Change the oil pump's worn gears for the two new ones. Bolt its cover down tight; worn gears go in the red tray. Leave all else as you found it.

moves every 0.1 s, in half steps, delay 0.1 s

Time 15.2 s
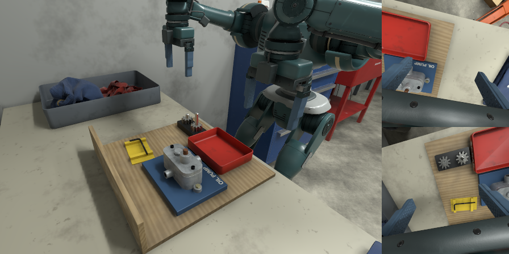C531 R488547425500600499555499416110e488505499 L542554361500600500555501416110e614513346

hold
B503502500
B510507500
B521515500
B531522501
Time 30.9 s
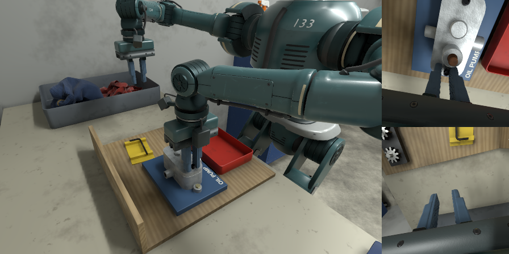C531 R455557428500600500417500444024e472511500 L499585353501600500583499556014e561522309

L523500494
L524500477
L516500479
L502502488
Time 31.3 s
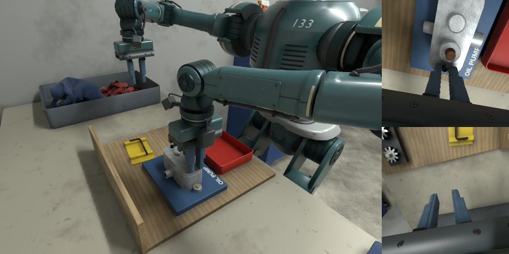C531 R454558428500600500417500444024e472511500 L502585351499600500583501556014e563522308

L492502502
L488500514
hold
L498500504
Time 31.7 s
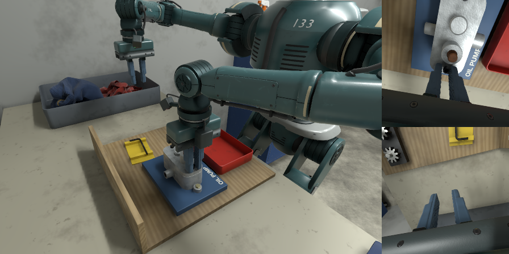C531 R454558428500600500417500444024e472511500 L501585352500600500583500556013e562522309

hold
hold
L500500500500500500493
hold
hold
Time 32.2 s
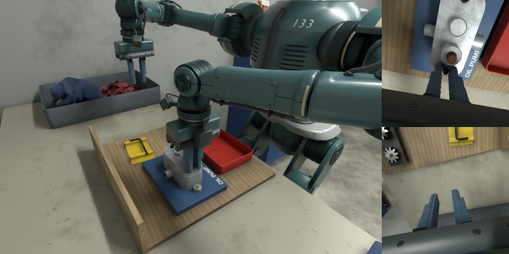C531 R454557428500600500417500444024e472511500 L501585352500600500583500556009e562522309

hold
L500500500500494500500
L498500499500456500500
L498498499499416502500
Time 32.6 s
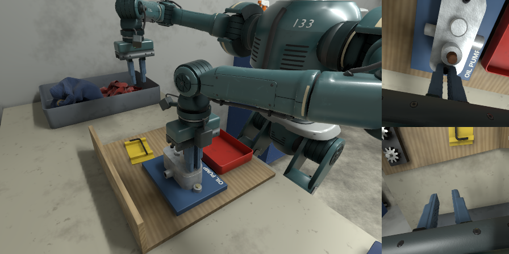C531 R455557428500600500417500444024e472511500 L501585352500600500580500561009e562522309

L500498500499396502500
Re501500498 L500498500499392502500e500494500
L500500500500392500500
L500498500500394500500
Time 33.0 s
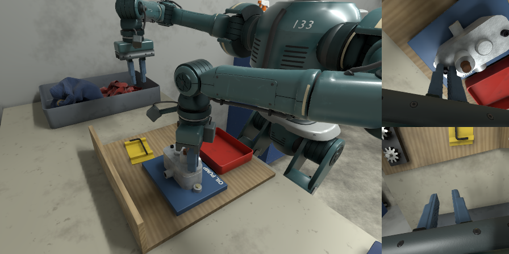C531 R454558428500600500417500444024e472511500 L501585352500600500516500599009e562522309

L498498499500394500500
L498500499499400502500
L500500500499436502500
L500500500500476500500
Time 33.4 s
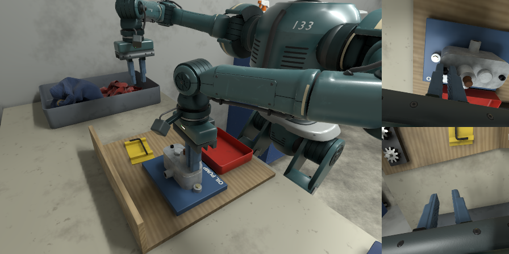C531 R454557428500600500417500444024e472511500 L500584352500600500445500584009e562522309

hold
hold
hold
L500500500500500500505
hold
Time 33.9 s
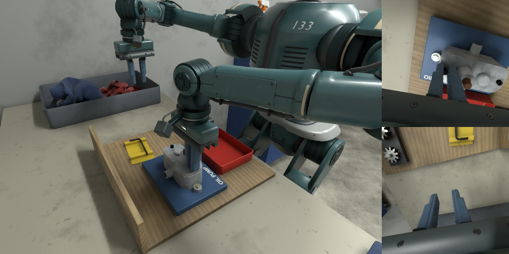C531 R455558428500600500417500444024e472511500 L500584352500600500441500581010e562522309

hold
hold
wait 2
L500478500500542500500
L500456500500582500500
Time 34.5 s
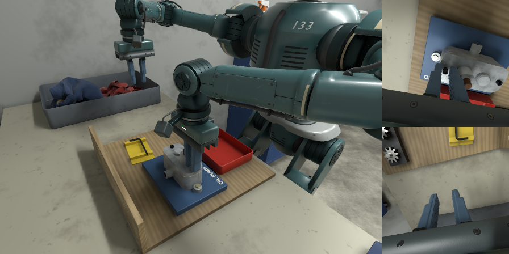C531 R455558428500600500417500444024e472511500 L500584352500600500444500583013e562522309

L496452507500598500500e495472504
L490464515500600500500
L480478528501600498500
L475490539501600498500
